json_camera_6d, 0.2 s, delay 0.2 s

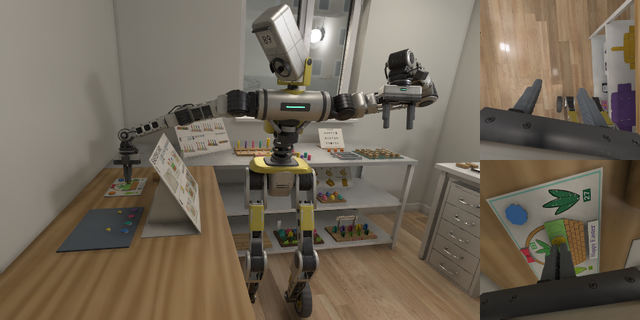R -532 92 1227, 0 100 8, 98 -2 19, 3. L 501 -111 818, -7 100 -5, -99 -7 9, 60. Base. Camera 495, 4 -96 -29
{"right": {"position": [-0.532, 0.092, 1.227], "rotation": [-0.188, -0.080, 0.979, 0.982, -0.015, 0.188], "gripper": 0.003}, "left": {"position": [0.501, -0.111, 0.818], "rotation": [-0.087, -0.061, -0.994, -0.994, -0.067, 0.091], "gripper": 0.060}, "base": [0.000, 0.000, 0.000]}

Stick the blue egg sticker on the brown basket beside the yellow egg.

{"right": {"position": [-0.519, 0.066, 1.191], "rotation": [-0.189, -0.107, 0.976, 0.982, -0.013, 0.189], "gripper": 0.039}, "left": {"position": [0.501, -0.111, 0.818], "rotation": [-0.087, -0.061, -0.994, -0.994, -0.068, 0.091], "gripper": 0.060}, "base": [0.000, 0.000, 0.000]}
